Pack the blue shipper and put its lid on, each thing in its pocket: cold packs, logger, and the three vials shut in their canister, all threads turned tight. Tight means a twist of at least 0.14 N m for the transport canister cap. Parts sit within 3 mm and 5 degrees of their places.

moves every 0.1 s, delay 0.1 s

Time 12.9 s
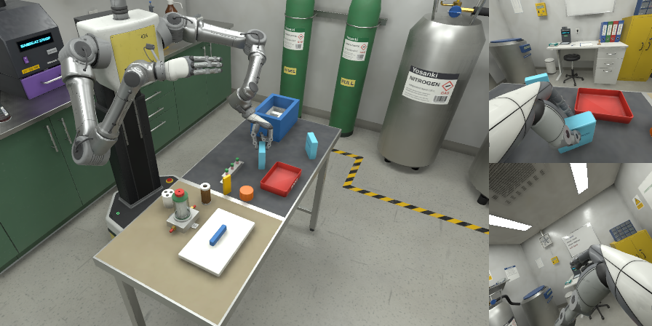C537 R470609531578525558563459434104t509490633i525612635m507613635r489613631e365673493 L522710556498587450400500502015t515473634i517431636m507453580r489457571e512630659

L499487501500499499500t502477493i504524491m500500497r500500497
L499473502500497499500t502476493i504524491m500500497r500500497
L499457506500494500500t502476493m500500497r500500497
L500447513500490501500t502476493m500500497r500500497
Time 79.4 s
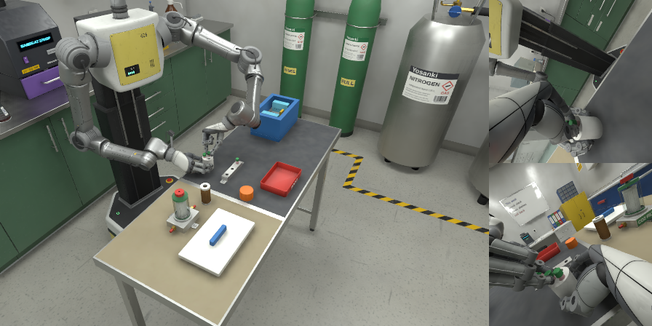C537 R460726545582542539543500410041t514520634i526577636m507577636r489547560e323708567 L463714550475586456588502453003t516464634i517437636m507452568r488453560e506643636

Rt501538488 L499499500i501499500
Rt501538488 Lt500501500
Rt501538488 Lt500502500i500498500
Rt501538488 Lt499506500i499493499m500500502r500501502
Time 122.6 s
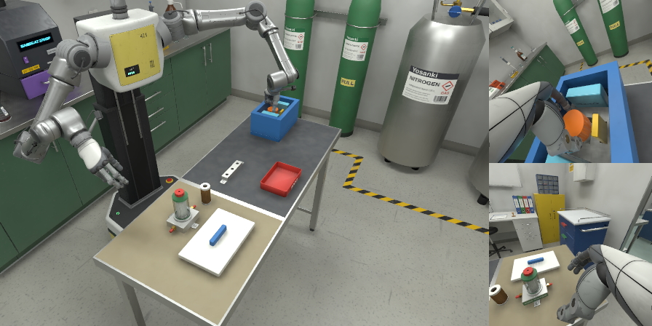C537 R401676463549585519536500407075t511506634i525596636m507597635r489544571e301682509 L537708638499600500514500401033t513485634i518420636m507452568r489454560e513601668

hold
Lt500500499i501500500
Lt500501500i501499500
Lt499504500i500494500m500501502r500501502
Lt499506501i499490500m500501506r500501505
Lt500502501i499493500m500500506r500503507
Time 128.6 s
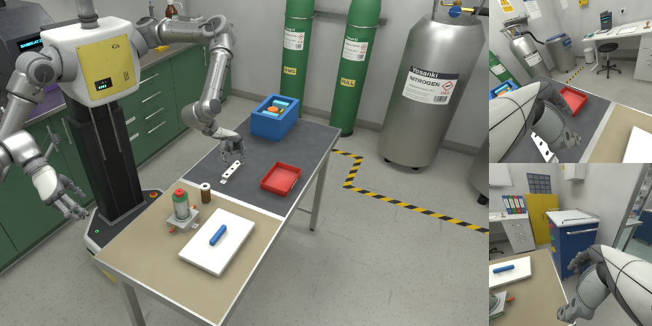C537 R382676428549585519536500407075t511506634i525596636m507597635r489544571e283682475 L491688489512596474409500458022t514476634i517423635m507453581r489457571e476593563

L486508438492528498500
L486511439491529499500
L487515441491530499500e488524483
L488521443490531500500
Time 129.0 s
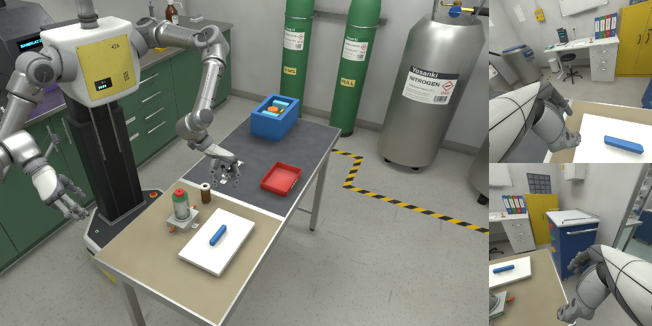C537 R383676428549585519536500407075t511506634i525596636m507597635r489544571e283682475 L485693462500592462400499498022t514476634i517423635m507453581r489457571e470601554

L490527447490532501500
L493535458490532502500
L497539472491528503500
L501535487493518502500
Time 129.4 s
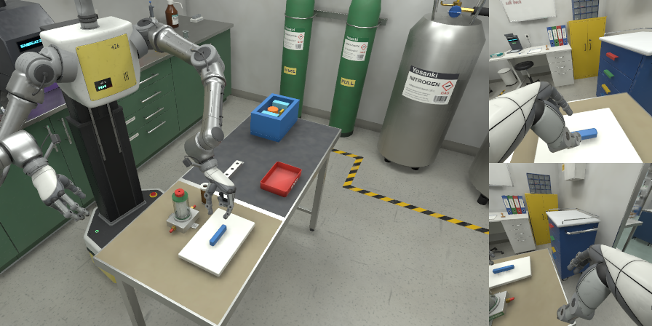C537 R383676428549585519536500407075t511506634i525596636m507597635r489544571e283682475 L480707443479588457409498541022t514476634i517423635m507453581r489457571e467620552

L503526497495508500500
L503514502
hold
L501499503499500500500
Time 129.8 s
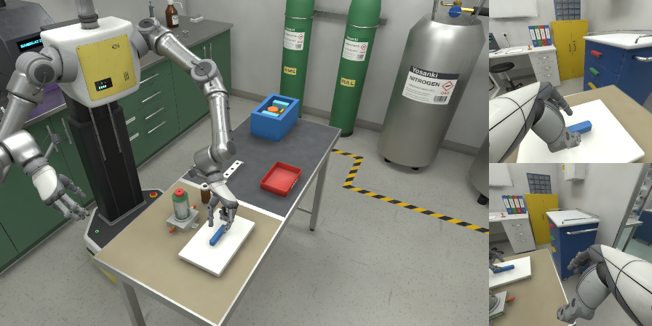C537 R382676428549585519536500407075t511506634i525596636m507597635r489544571e283682475 L480714441476586455412500547022t514476634i517423635m507453581r489457571e466628552

hold
hold
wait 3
L499498503
hold
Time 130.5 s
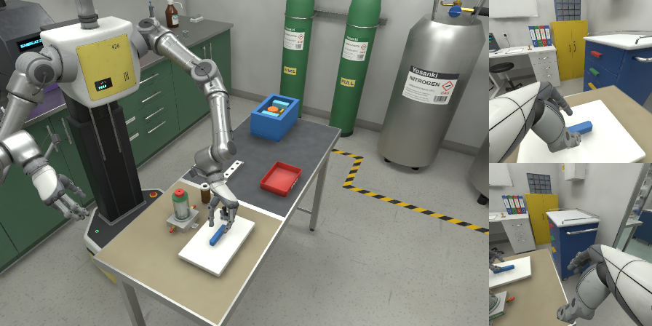C537 R383676428549585519536500407075t511506634i525596636m507597635r489544571e283682475 L481714442476586455412500548022t514476634i517423635m507453581r489457571e466628552

hold
hold
L499505502t501497500i500502500
L499511501t501496500i500504500
L499514501
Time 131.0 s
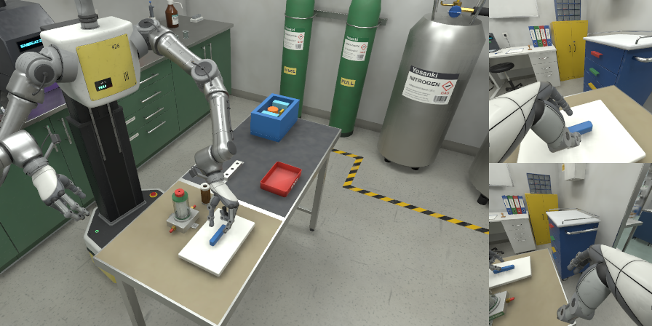C537 R382676428549585519536500407075t511506634i525596636m507597635r489544571e283682475 L481716442476586455412500548020t514475634i517424635m507453581r489457571e465630552

L500513502t501497500i500504500
L500511503t500497500i499504500
L498508502i499504500
Lt500497500i500504500
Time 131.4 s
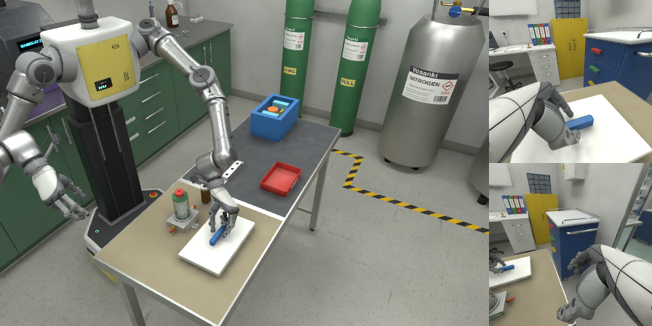C537 R383676428549585519536500407075t511506634i525596636m507597635r489544571e283682475 L481721442475586455412500548014t515471634i516429635m507453581r489457571e462635551

L499500502t501497500i501505500
Li501505500
Lt500497500i500505500
Lt500497500i500505500
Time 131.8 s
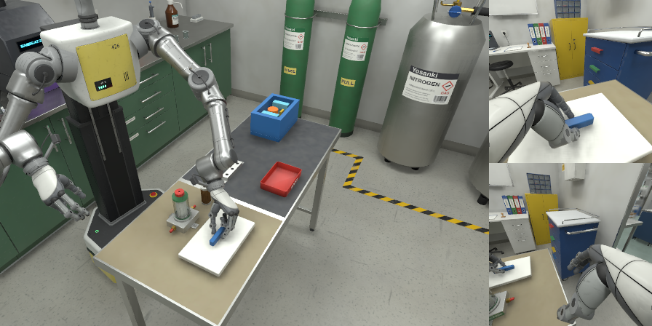C537 R383676428549585519536500407075t511506634i525596636m507597635r489544571e283682475 L481722441475586455412500548008t516468634i517434635m507453581r489457571e462636551

Li500501500
Lt500494499i501508498m500500499
Lt502481494i504521492m500500497r500500497
L499496503t503469487i506532484m500500496
L498484503499497500500t504466485i507533482r500500497
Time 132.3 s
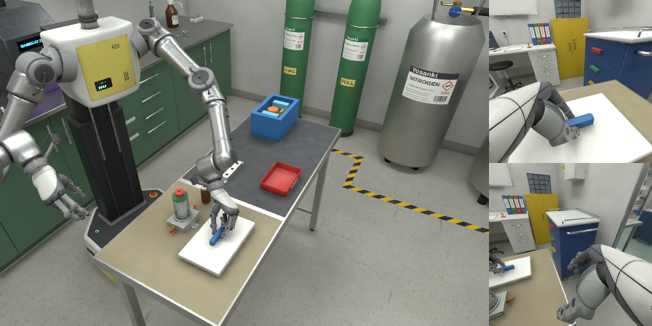C537 R383676428549585519536500407075t511506634i525596636m507597635r489544571e283682475 L481722441476586455412500548004t516466634i518437636m507453579r489457570e462635551

L499468505499493500500t504465485i506534482m500500497r500500497
L501453514500486500500t504466485m500500497r500500497
L504445525501480500500t504465484m500500497r500500497
L508445536501475500500t504465484m500500497r500499497
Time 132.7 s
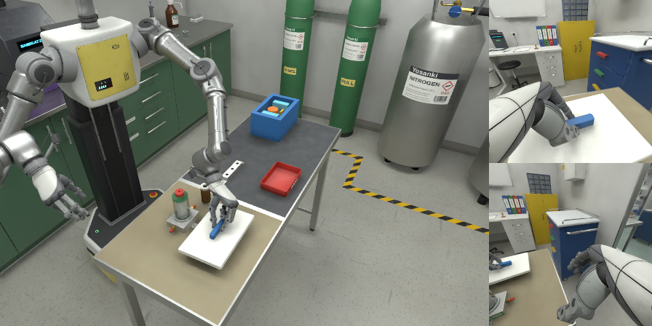C537 R383676428549585519536500407075t511506634i525596636m507597635r489544571e283682475 L481709444482585451406500535003t516465634i517438635m507453575r489456566e468617553

L510451544501474500500t504466485m500500497r500499497
L513459550501474500500t504466485m500500497r500499497
L515464553501474500500t504466485m500500497
L515470556501474500500t504466485m500500497r500499498
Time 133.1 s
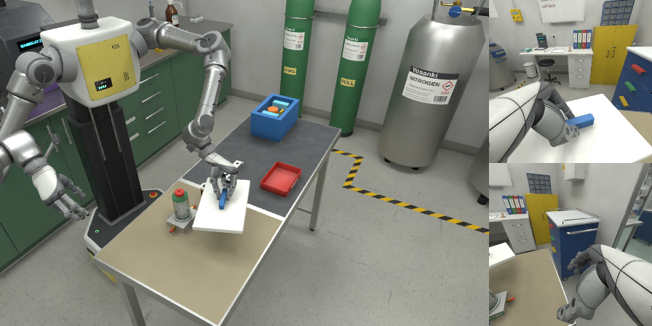C537 R383676428550585519536500407075t511506634i525596636m507597635r489544571e283682475 L487691463501585448400500499003t516465634i517438635m507453571r489455562e475599561

L516473558501474500500t504466485m500499498
L517476559501475501500t504466485m500499498r500498499
L517478560501475501500t504466485
L517481560501476500500t504466485e510483523
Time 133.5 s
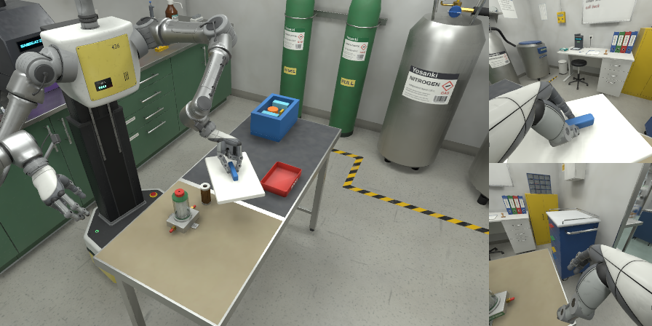C537 R383676428550585519536500407075t511506634i525596636m507597635r489544571e283682475 L494680486518585451407499464004t516465634i517438635m507452568r489454560e481589571

L517483560501476500500t504466485e509485523
L518485561501476500500t504466485e510488525
L518486561501476500500t504466485
L519488562501476500500t504466485
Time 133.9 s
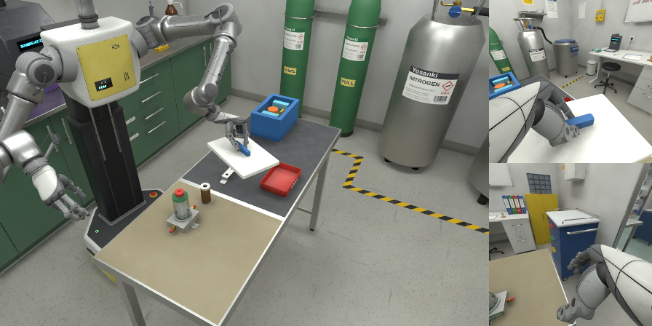C537 R383676428550585519536500407075t511506634i525596636m507597635r489544571e283681475 L501674511534585460424499435004t516465634i517438635m507452568r489453560e485583583

L518490562501476500500t504466485
L519491562501476500500t504466485
L519492561501476500500t504466484
L519493562501476500500t504466484
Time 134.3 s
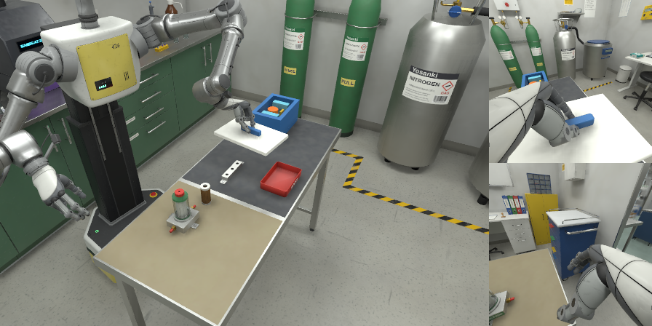C537 R383676428549585519536500407075t511506634i525596636m507597635r489544571e283682475 L509670536545585473449499414004t516465634i517438635m507452568r489453560e489582597

L519494562500476500500t504466485
L519495562500476500500t504466485e505499536
L519497562501476501500t504466485e504500535
L519497562501476501500t504466485e503502536
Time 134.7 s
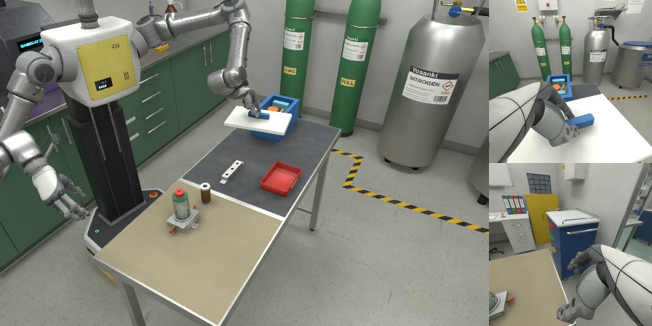C537 R383676428549585519536500407075t511506634i525596636m507597635r489544571e283682475 L517669562551585489480499402004t516465634i517437635m507452568r489453560e491581613

L520498562500475500500t504466485e502504536
L520500561500475500500t504466485
L519502560501475500500t504466485
L519504560501475500500t504466485
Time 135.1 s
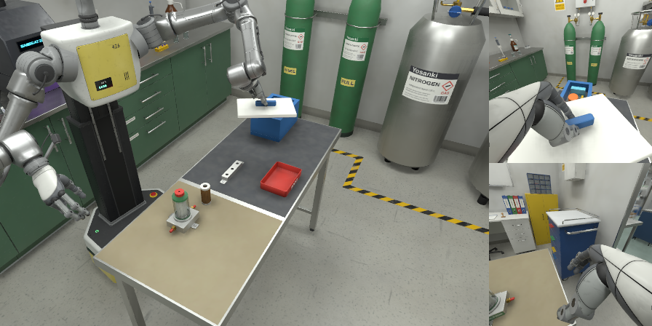C537 R383676428549585519536500407075t511506634i525596636m507597635r489544571e283682475 L525669588551586507516499401004t516465634i517437635m507452568r489453560e491583629

L520505560500475499500t504466485
L520507560500473500500t504466485
L519509559500472500500t504466485
L519513556501471499500t504466485
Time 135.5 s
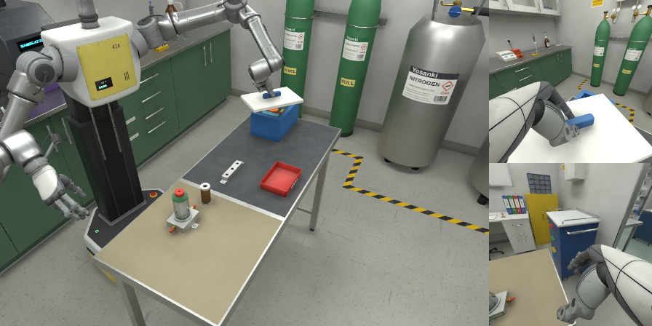C537 R383676428549585519536500407075t511506634i525596636m507597635r489544571e283682475 L534672613544586526551500414004t516465634i517437635m507452568r489453560e491588641

L518517552501470499500t504466485e503520505
L515522541500470499500t504466485e506526496
L510525528500474499500t504466485e506527491
L504524514500483499500t504466485
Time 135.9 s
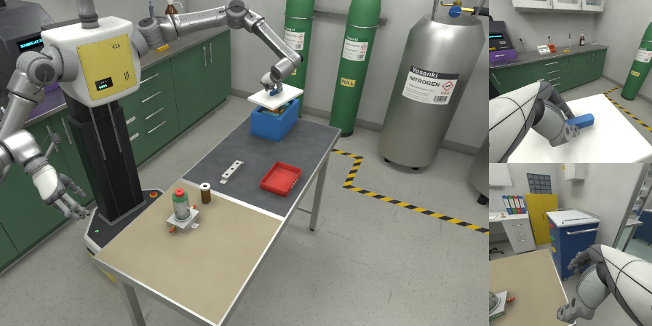C537 R383676428549585519536500407075t511506634i525596636m507597635r489544571e283682475 L540681633529586543583500444004t516465634i517437635m507452568r489453560e492597641

L501519504500493499500t504466485
L498510500t504466485
Lt504466485
Lt504466485
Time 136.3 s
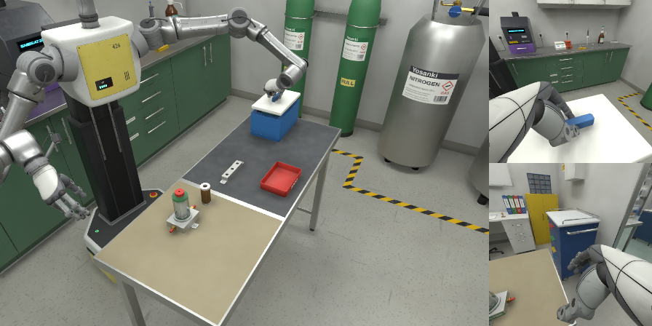C537 R383676428549585519536500407075t511506634i525596636m507597635r489544571e283682475 L541688636524585546588500453004t516465634i517437635m507452568r489453560e493602639

L499498500t504466485
L499498500499500500500t504466485
L499499498500499501500t504466485
L498499497500498501500t504466485
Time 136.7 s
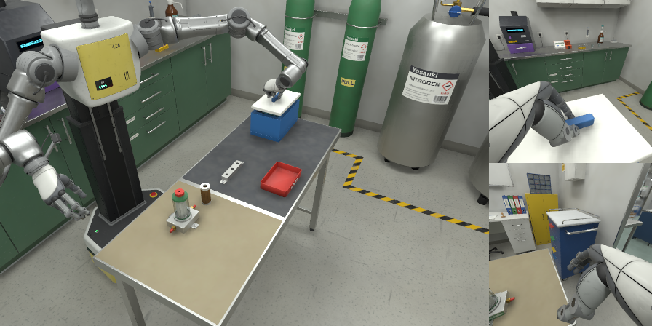C537 R383676428549585519536500407075t511506634i525596636m507597635r489544571e283682475 L541688636524586545588500453004t516465634i517437635m507452568r489453560e493602639

L498501498t504466485
L499502500t504466485
L499503500t504466485
L498502500t504466485
